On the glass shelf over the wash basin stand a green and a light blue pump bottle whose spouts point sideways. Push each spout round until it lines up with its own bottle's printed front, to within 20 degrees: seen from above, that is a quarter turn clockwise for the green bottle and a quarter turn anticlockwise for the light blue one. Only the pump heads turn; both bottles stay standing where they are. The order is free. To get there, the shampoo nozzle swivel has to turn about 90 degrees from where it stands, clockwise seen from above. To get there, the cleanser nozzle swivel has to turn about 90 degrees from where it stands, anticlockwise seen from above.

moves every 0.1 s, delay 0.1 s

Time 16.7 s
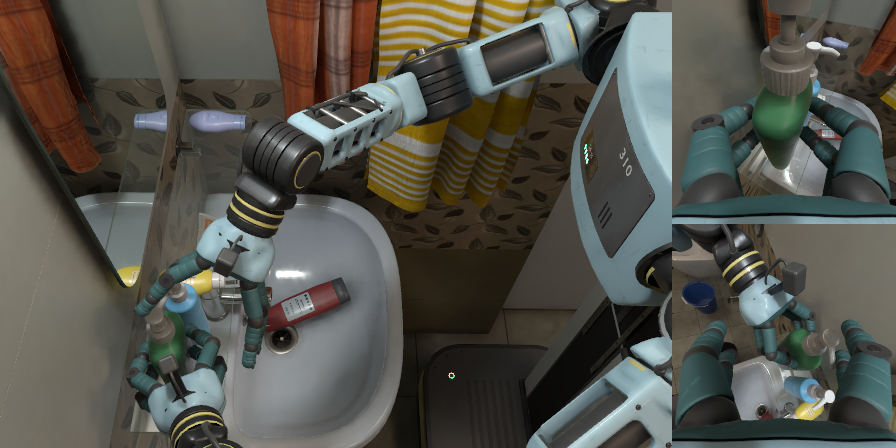C557 R458676327455567440411473536112t519434631i519566631m481566631r481434631e530667414 L444699328460544581590500545039t519530630i519475630m481471631r481525631e543681281

R510499487500511500500e503495487
R508499487500510500500m500499501e503491488
R506499489500509500500e503490489
R505499492500507500500e502490491
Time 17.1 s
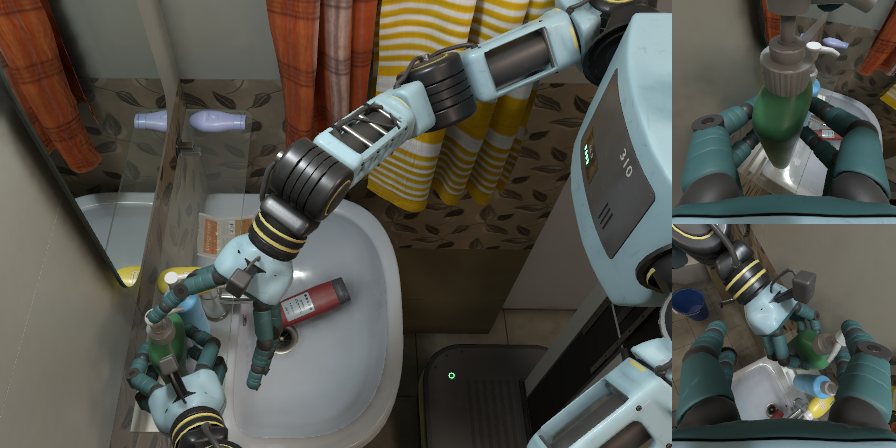C557 R461676323448567447416473548112t519434631i519566631m481567630r481434631e531667411 L444699328460543581589500545039t519530630i519475630m481471631r481525631e543681281

R503499496
Rm500498501
hold
Rm500498501
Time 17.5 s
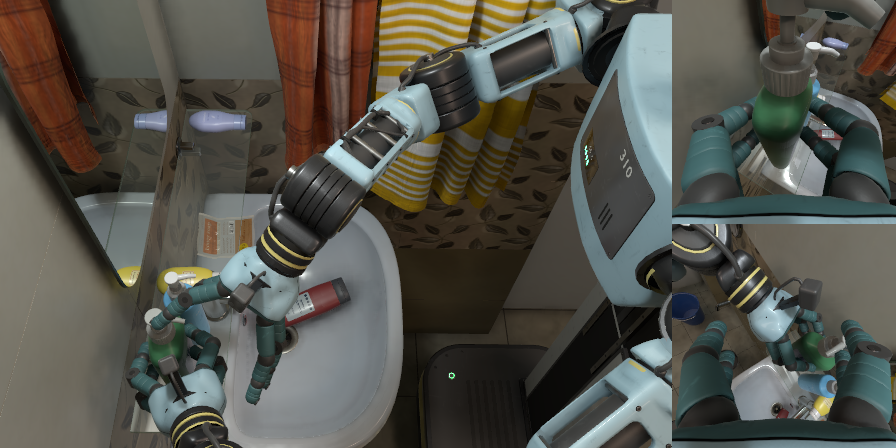C557 R462676320445567450420473553112t519434631i519566631m481567631r481434631e532664409 L444699328460543581590500545039t519530630i519475630m481471631r481525631e543681281

hold
Rm500498501
hold
hold
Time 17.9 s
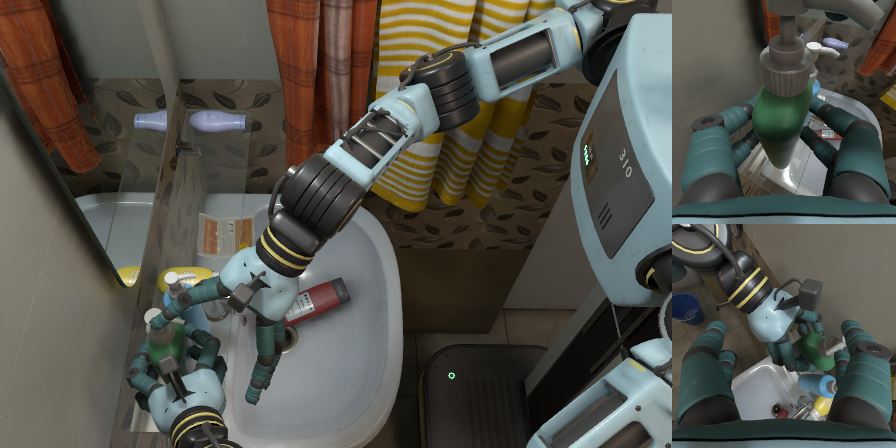C557 R462676320445567450420473553112t519434631i519566631m481566631r481434631e532664409 L444699328460543581590500545039t519530630i519475630m481471631r481525631e543681281

Rm500498500
hold
hold
hold
hold
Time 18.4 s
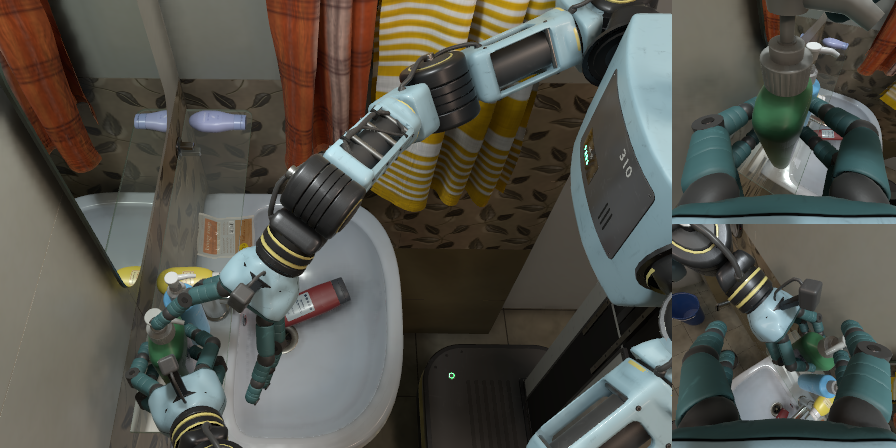C557 R462676320445567450420473553112t519434631i519566631m481566631r481434631e532664409 L444699328460543581589500545039t519530630i519475630m481471631r481525631e543681281

hold
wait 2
R502494503 Lt500482495i500527490m500527491r500472488
R503489504 Lt500492498i500512497m500513497r500487496
R503485506m500500501 Lt500501500i500499500m500499500r500501500
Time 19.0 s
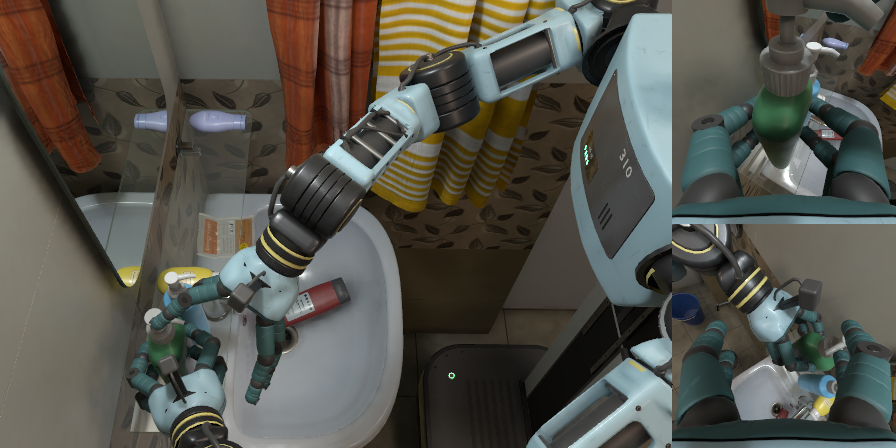C557 R462676320445567450420473553112t519434631i519566631m481565631r481434631e532664409 L444699328460543581589500545039t519530630i519475630m481471631r481525631e543681281

R503484506m500501500 L503498501t500503500i500497500m500497500r500503500
R503485505 L503498500t500504500i500496500m500496500r500504500
R503486504 L504497498t500512500i500485500m500488500r500516500
R503486504 L507493491t500522500i500475500m500478500r500526500
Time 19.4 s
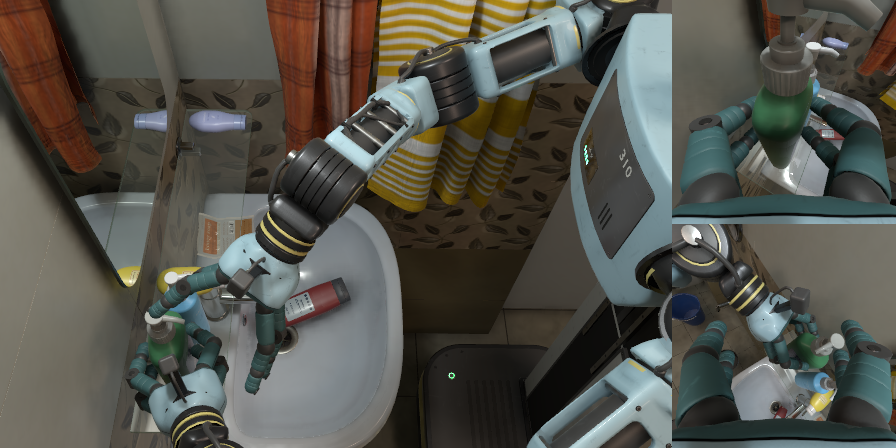C557 R462671322445567450420473553112t519434631i519566631m481566631r481434631e531662410 L444698328460544580589500545045t519533630i519471631m481468631r481528631e543681280

R504484505e498488503 L512489482499500499500t500516500i500479500m500482500r500521500
R505478505500501500500e497480503 L519484468497499498500t500509500i500487500m500489500
R506472504499502500500 L525481456494498497500i500496500
R508470501499503501500 L529482450491497496500r500501500
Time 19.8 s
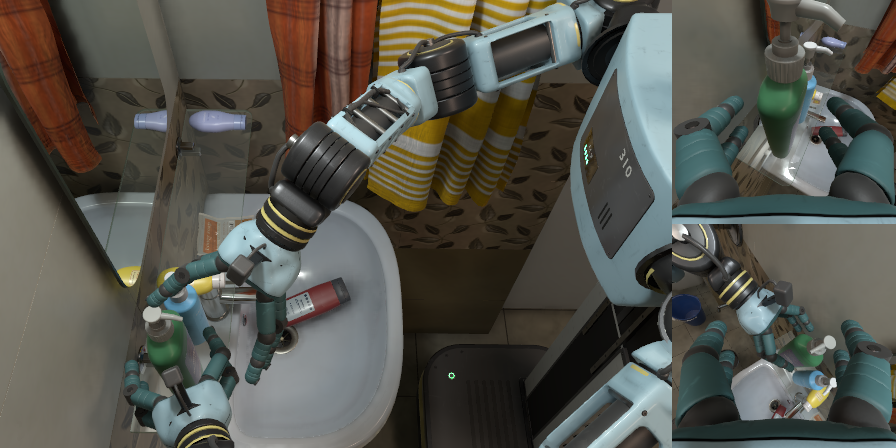C557 R463665323445567450420473553112t519434631i519566631m481566631r481434631e530658411 L447696322460545580589500545085t519551631i519450631m481450631r481550631e546680276

R509471497499503501500 L528485452489496495500
R509478496 L523490462490496495500
R507485497500502501500e503486494 L517495473492497495500t500499500
R504491499 L510498486
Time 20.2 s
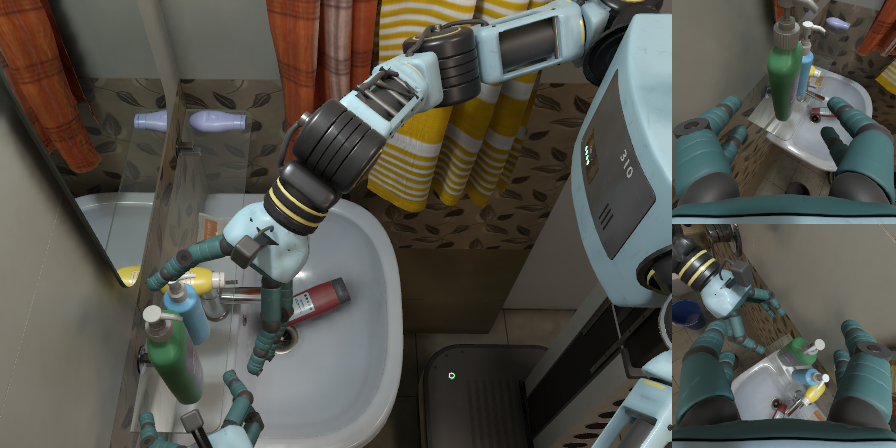C557 R465656322443566452422473556112t519434631i519566631m481566631r481434631e531652409 L456691306459555572587501549086t519552631i519449631m481449631r481551631e554675266

L505499495497500498500
hold
R502500502499500500500
hold
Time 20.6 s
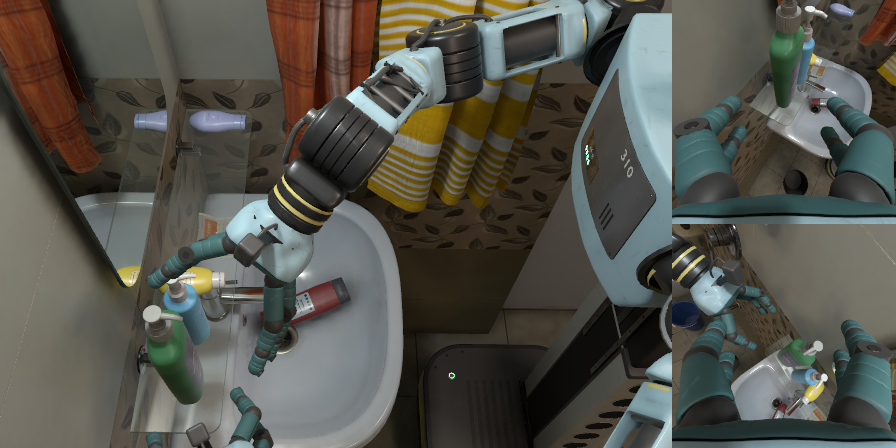C557 R465654321442566452422472557112t519434631i519566631m481566631r481434631e531650409 L458690302460560569587500550086t519551631i519449631m481449631r481551631e556673264

hold
hold
hold
R501499502
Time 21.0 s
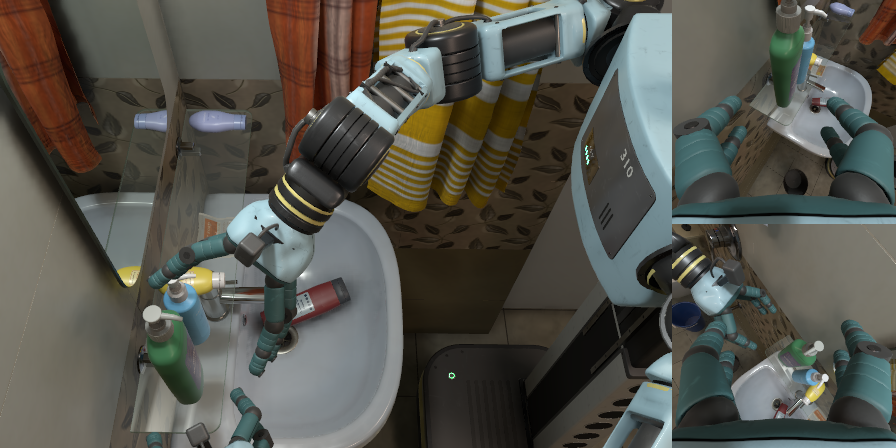C557 R466654321442565452422473557112t519434631i519566631m481566631r481434631e531650409 L458690301460560569587500550086t519551631i519449631m481449631r481551631e556673264

hold
hold
hold
hold
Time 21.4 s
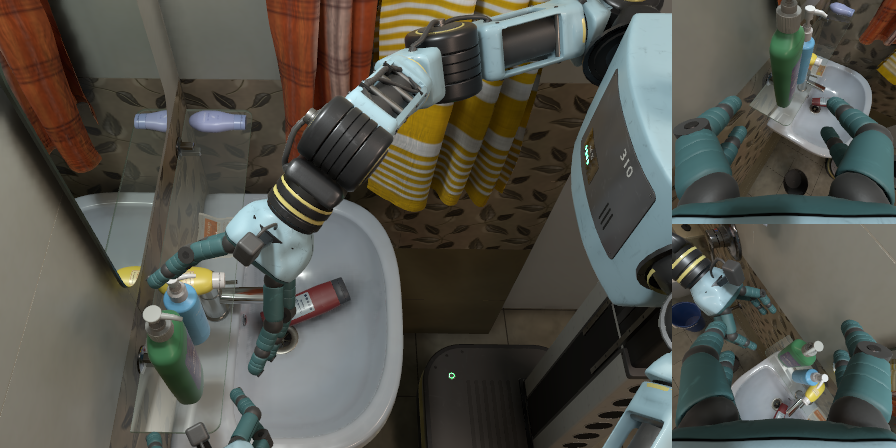C557 R465654321442565452422473557112t519434631i519566631m481566631r481434631e531650409 L458690302460560569587500550086t519551631i519449631m481449631r481551631e556673264

hold
hold
hold
hold
hold
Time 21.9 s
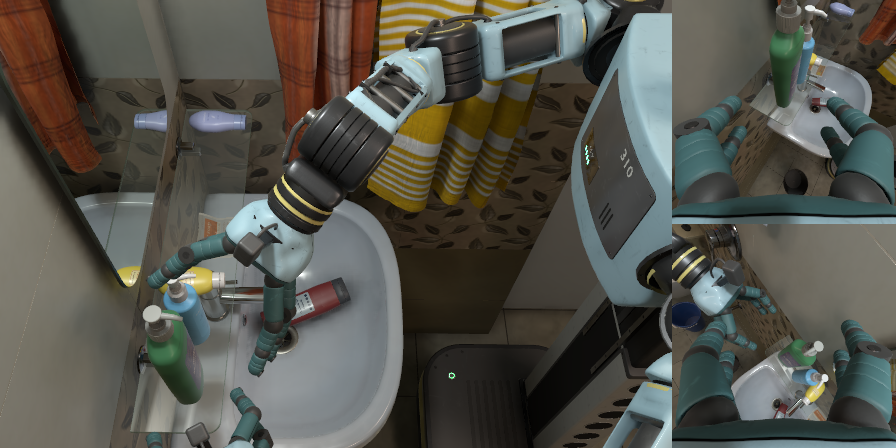C557 R465654321442565452422473557112t519434631i519566631m481566631r481434631e531650409 L458690302460560569587500550086t519551631i519449631m481449631r481551631e556673264

hold
hold
hold
hold
